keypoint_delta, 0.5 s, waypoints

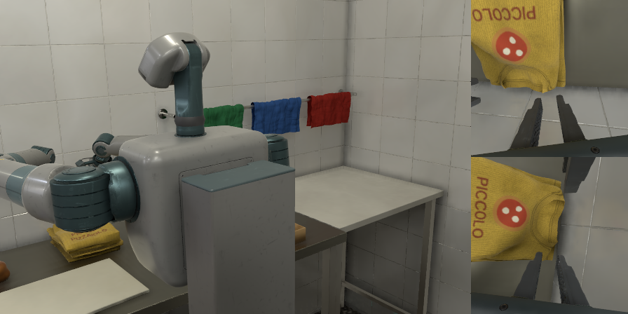R -545 566 1662, -31 90 30, -51 -42 75, 28. L -678 566 1589, -14 86 49, -75 22 -62, 27. Base. Camera 710, -1 24 97, 100 2 0

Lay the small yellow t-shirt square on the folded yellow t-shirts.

R483510516498500495507502501 L496523498499499502501500499 B500500500
